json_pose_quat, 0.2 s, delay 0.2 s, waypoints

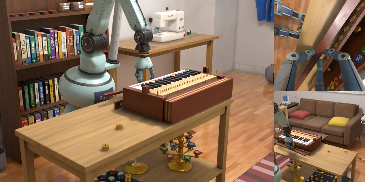R 307 29 61, 0 0 -100, 99 -11 0, 26, tips 0 -22 146, 18 11 147, -17 11 146. Base. Camera 1544 -1339 602, -65 70 -30, 73 68 -1
{"arm": {"position": [0.307, 0.029, 0.061], "rotation": [0.000, -0.744, -0.668, 0.001], "gripper": 0.026, "thumb": [0.000, -0.022, 0.146], "index": [0.018, 0.011, 0.147], "middle": [-0.017, 0.011, 0.146]}, "base": [0.000, 0.000, 0.000]}

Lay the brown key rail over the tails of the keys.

{"arm": {"position": [0.324, 0.030, 0.115], "gripper": 0.011, "thumb": [0.000, -0.011, 0.142], "index": [0.014, 0.003, 0.144], "middle": [-0.013, 0.004, 0.144]}, "base": [0.000, 0.001, 0.000]}
